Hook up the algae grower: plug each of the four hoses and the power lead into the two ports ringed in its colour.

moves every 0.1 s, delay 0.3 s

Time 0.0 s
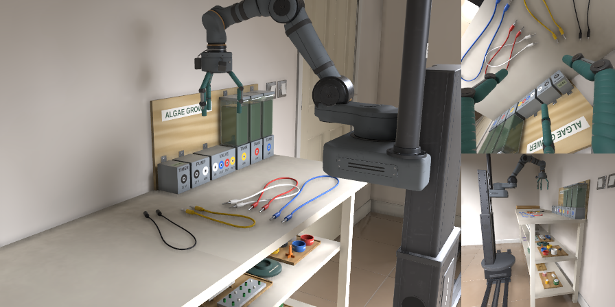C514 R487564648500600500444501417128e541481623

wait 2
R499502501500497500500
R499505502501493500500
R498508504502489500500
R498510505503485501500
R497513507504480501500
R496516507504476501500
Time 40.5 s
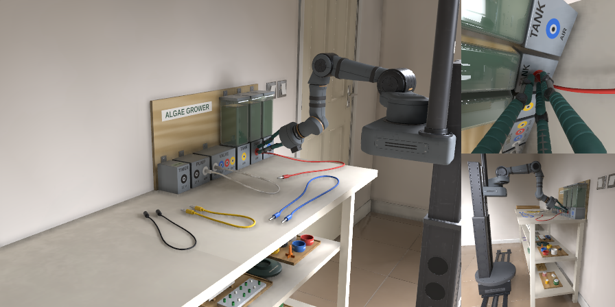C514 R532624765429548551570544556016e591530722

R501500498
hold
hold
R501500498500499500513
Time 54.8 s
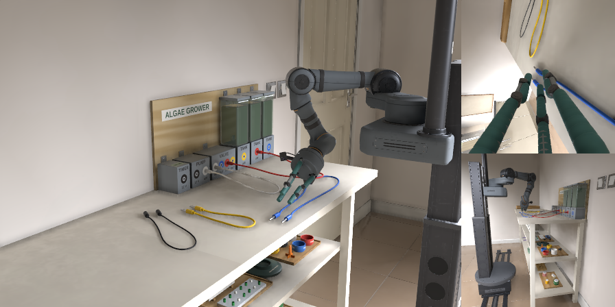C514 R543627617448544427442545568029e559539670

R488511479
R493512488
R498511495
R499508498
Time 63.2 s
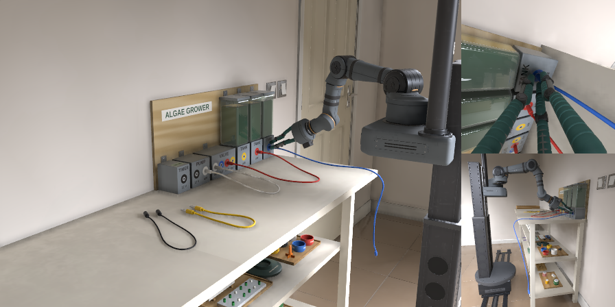C514 R547624786428548550569544557016e611533734

R497500501
R501500499
R501500499
hold
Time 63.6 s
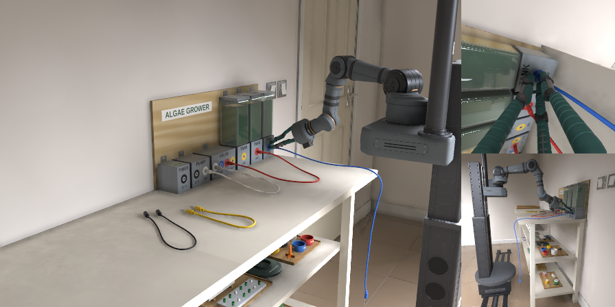C514 R547624786427546551569545557016e611533734

hold
hold
hold
hold
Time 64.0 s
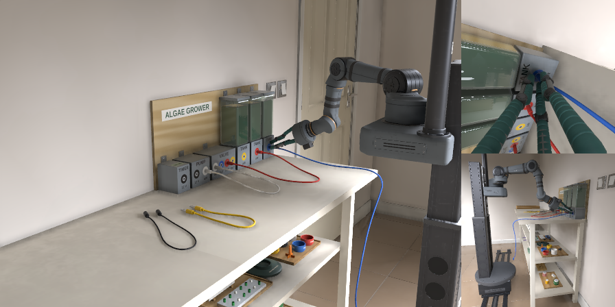C514 R548624786427545551568545558016e612534734

hold
hold
hold
hold
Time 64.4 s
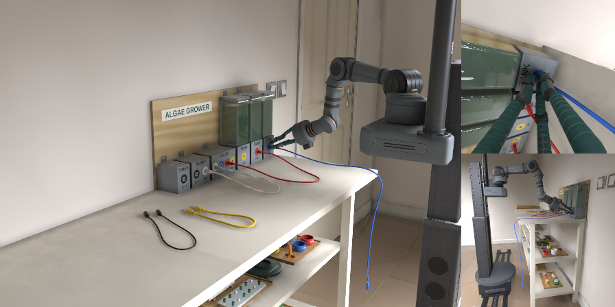C514 R548624786427545551568545558016e612534734

hold
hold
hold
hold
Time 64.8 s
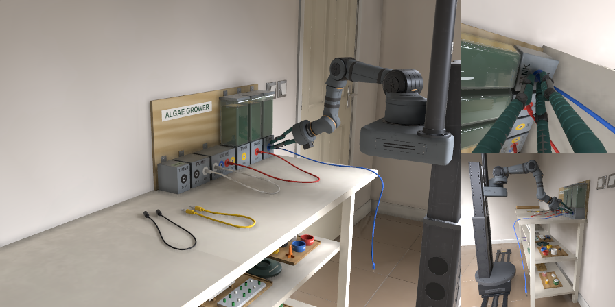C514 R548624786426544551568545558016e612534734

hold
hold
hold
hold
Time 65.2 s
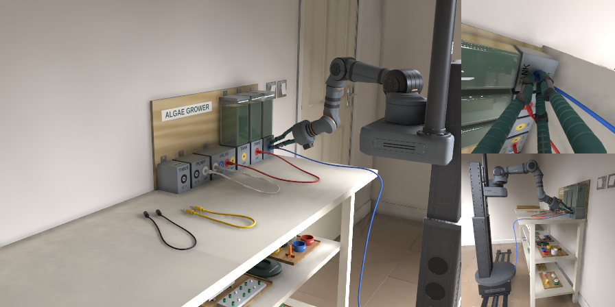C514 R548624786426544551568545559016e612534734

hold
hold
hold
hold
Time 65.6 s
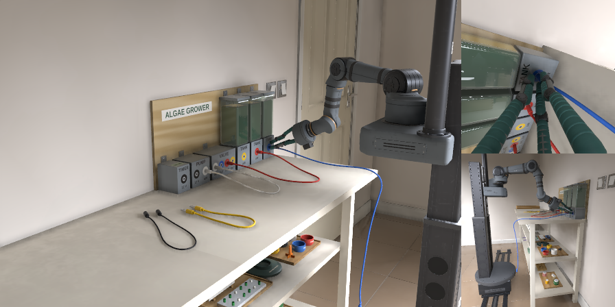C514 R548624786426544551568545559016e612534734

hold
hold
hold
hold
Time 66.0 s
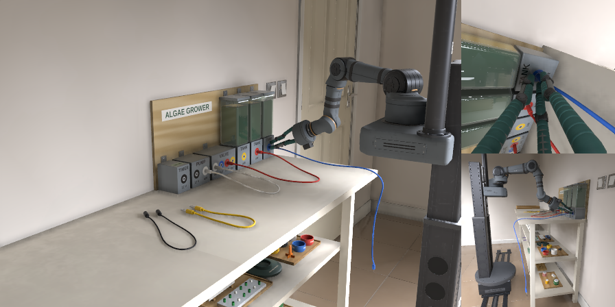C514 R548624786426544551568545559016e612534734

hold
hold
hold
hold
